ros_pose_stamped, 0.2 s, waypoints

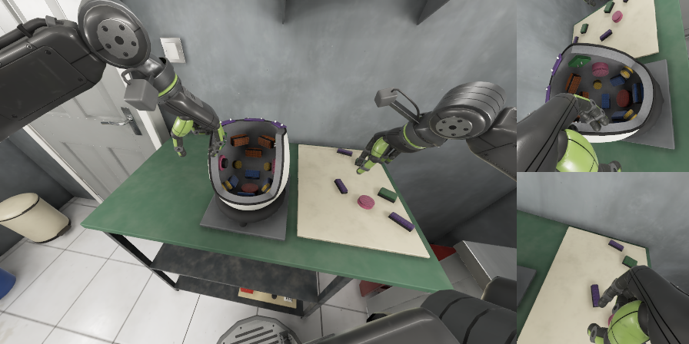R 380 -379 196, 8 31 -95, 78 -61 -13, 13, tips 15 26 124, 16 66 125, 6 43 74, -10 40 66, -21 39 59. L 449 32 270, 14 27 -95, -22 95 23, 50, tips 15 -14 124, 24 -79 125, 6 -79 125, -10 -40 66, -21 -39 59. Base. Camera 103 -23 501, 71 -18 -68, -24 -97 0
right_pose: {position: {x: 0.3796, y: -0.3794, z: 0.1962}, orientation: {x: -0.891, y: -0.426, z: -0.103, w: 0.123}}
right_gripper: {position: 0.0134}
right_thumb: {thumb_x: 0.0154, thumb_y: 0.0262, thumb_z: 0.1242}
right_index: {index_x: 0.0157, index_y: 0.0662, index_z: 0.1251}
right_middle: {middle_x: 0.0062, middle_y: 0.0432, middle_z: 0.0735}
right_ring: {ring_x: -0.0098, ring_y: 0.0403, ring_z: 0.0658}
right_little: {little_x: -0.0214, little_y: 0.0389, little_z: 0.0595}
left_pose: {position: {x: 0.4490, y: 0.0320, z: 0.2704}, orientation: {x: -0.099, y: 0.983, z: 0.126, w: 0.085}}
left_gripper: {position: 0.0500}
left_thumb: {thumb_x: 0.0150, thumb_y: -0.0142, thumb_z: 0.1239}
left_index: {index_x: 0.0237, index_y: -0.0792, index_z: 0.1252}
left_middle: {middle_x: 0.0063, middle_y: -0.0792, middle_z: 0.1254}
left_ring: {ring_x: -0.0100, ring_y: -0.0402, ring_z: 0.0660}
left_little: {little_x: -0.0210, little_y: -0.0386, little_z: 0.0592}
base: {forward: 0.0000, left: 0.0000, turn_left: 0.000}

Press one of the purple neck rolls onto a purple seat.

right_pose: {position: {x: 0.3555, y: -0.4237, z: 0.1613}, orientation: {x: -0.925, y: -0.354, z: -0.072, w: 0.118}}
right_gripper: {position: 0.0174}
right_thumb: {thumb_x: 0.0146, thumb_y: 0.0239, thumb_z: 0.1248}
right_index: {index_x: 0.0149, index_y: 0.0695, index_z: 0.1255}
right_middle: {middle_x: 0.0061, middle_y: 0.0434, middle_z: 0.0739}
right_ring: {ring_x: -0.0099, ring_y: 0.0403, ring_z: 0.0665}
right_little: {little_x: -0.0210, little_y: 0.0390, little_z: 0.0602}
left_pose: {position: {x: 0.4322, y: 0.0105, z: 0.2530}, orientation: {x: -0.231, y: 0.963, z: 0.126, w: 0.058}}
left_gripper: {position: 0.0503}
left_thumb: {thumb_x: 0.0151, thumb_y: -0.0140, thumb_z: 0.1239}
left_index: {index_x: 0.0237, index_y: -0.0794, index_z: 0.1252}
left_middle: {middle_x: 0.0063, middle_y: -0.0793, middle_z: 0.1254}
left_ring: {ring_x: -0.0100, ring_y: -0.0401, ring_z: 0.0652}
left_little: {little_x: -0.0208, little_y: -0.0389, little_z: 0.0585}
base: {forward: -0.0001, left: -0.0001, turn_left: 0.000}
